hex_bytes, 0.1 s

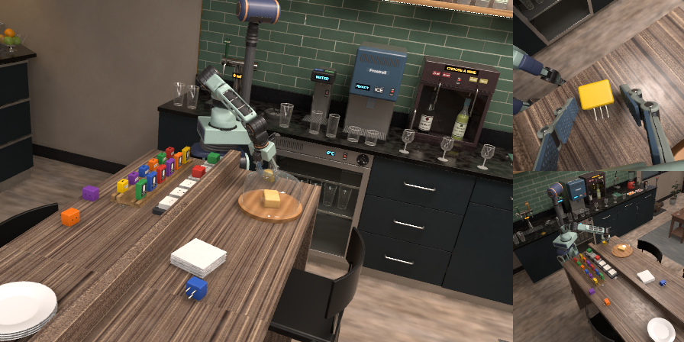R 150 807 1911, 29 87 40, 81 0 -59, 74. Base. Camera 842, 5 39 92, 99 -12 0

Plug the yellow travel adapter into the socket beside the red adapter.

8198057EC8046B880276C800800800
